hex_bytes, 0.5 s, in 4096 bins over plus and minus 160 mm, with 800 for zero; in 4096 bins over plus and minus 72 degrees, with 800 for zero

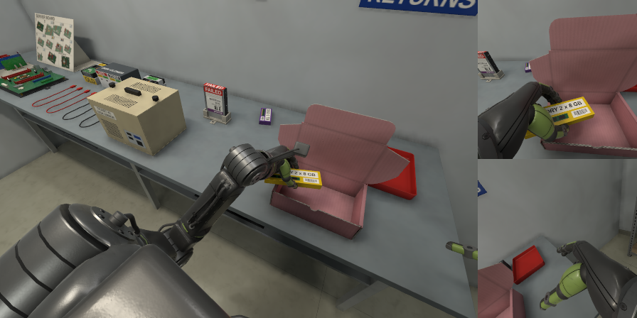R 450 378 167, -17 53 83, 98 -1 21, 96, tips 15 -12 123, 24 105 124, 6 106 125, -10 40 66, -22 39 59. L 148 431 373, 57 82 -1, -12 8 -99, 45, tips 16 -15 124, 24 -75 125, 7 -75 125, -10 -42 56, -22 -42 51. Base. Head 38 45. Camera 541, 0 70 71, 100 0 0

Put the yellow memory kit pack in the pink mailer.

7FE807804800800800000800800800800800800800800800800800800800800800ABA8189886BF8309BEAFD800800800800800800800800800800800800800800800800800800800800
